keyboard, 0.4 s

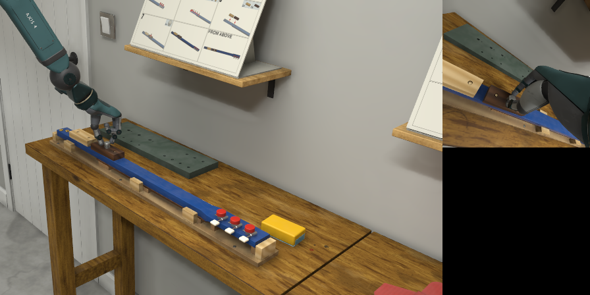R -297 586 1385, -2 100 2, 85 1 53, 7, tips 16 32 125, 16 62 126, 7 45 69. Base. Camera 1547, 2 39 92, 100 -5 0

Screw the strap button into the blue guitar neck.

> z3 thumb -12 1 0 index 11 -1 0
